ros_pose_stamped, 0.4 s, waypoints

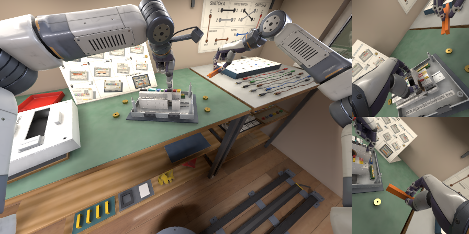R 693 -224 142, 18 16 -97, 71 66 24, 6, tips 14 36 124, 24 56 126, 6 58 125, -10 43 56, -22 42 51. L 594 5 126, -1 0 -100, -99 10 1, 23, tips 16 -23 124, 15 -76 125, 6 -45 62, -10 -43 56, -22 -42 51. Base. Head -2 41. Camera 135 -3 336, 75 -3 -66, -4 -100 0
right_pose: {position: {x: 0.6930, y: -0.2235, z: 0.1423}, orientation: {x: 0.396, y: 0.910, z: 0.112, w: 0.051}}
right_gripper: {position: 0.0058}
right_thumb: {thumb_x: 0.0144, thumb_y: 0.0363, thumb_z: 0.1241}
right_index: {index_x: 0.0239, index_y: 0.0562, index_z: 0.1261}
right_middle: {middle_x: 0.0065, middle_y: 0.0580, middle_z: 0.1247}
right_ring: {ring_x: -0.0098, ring_y: 0.0428, ring_z: 0.0557}
right_little: {little_x: -0.0220, little_y: 0.0419, little_z: 0.0506}
left_pose: {position: {x: 0.5936, y: 0.0052, z: 0.1260}, orientation: {x: 0.670, y: -0.742, z: -0.001, w: 0.003}}
left_gripper: {position: 0.0228}
left_thumb: {thumb_x: 0.0158, thumb_y: -0.0229, thumb_z: 0.1244}
left_index: {index_x: 0.0149, index_y: -0.0763, index_z: 0.1254}
left_middle: {middle_x: 0.0061, middle_y: -0.0450, middle_z: 0.0623}
left_ring: {ring_x: -0.0100, ring_y: -0.0429, ring_z: 0.0555}
left_little: {little_x: -0.0221, little_y: -0.0424, little_z: 0.0505}
base: {forward: 0.0000, left: 0.0000, turn_left: 0.000}
head: {pan: -0.036, tilt: 0.720}

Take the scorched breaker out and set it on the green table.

right_pose: {position: {x: 0.6926, y: -0.2240, z: 0.1426}, orientation: {x: 0.399, y: 0.909, z: 0.114, w: 0.050}}
right_gripper: {position: 0.0000}
right_thumb: {thumb_x: 0.0173, thumb_y: 0.0540, thumb_z: 0.1174}
right_index: {index_x: 0.0219, index_y: 0.0470, index_z: 0.1229}
right_middle: {middle_x: 0.0060, middle_y: 0.0518, middle_z: 0.1217}
right_ring: {ring_x: -0.0099, ring_y: 0.0431, ring_z: 0.0557}
right_little: {little_x: -0.0208, little_y: 0.0402, little_z: 0.0522}
left_pose: {position: {x: 0.5940, y: 0.0152, z: 0.1760}, orientation: {x: 0.670, y: -0.743, z: -0.001, w: 0.003}}
left_gripper: {position: 0.0072}
left_thumb: {thumb_x: 0.0172, thumb_y: -0.0418, thumb_z: 0.1194}
left_index: {index_x: 0.0177, index_y: -0.0550, index_z: 0.1209}
left_middle: {middle_x: 0.0061, middle_y: -0.0450, middle_z: 0.0631}
left_ring: {ring_x: -0.0101, ring_y: -0.0425, ring_z: 0.0558}
left_little: {little_x: -0.0216, little_y: -0.0419, little_z: 0.0509}
base: {forward: -0.0001, left: -0.0001, turn_left: 0.000}
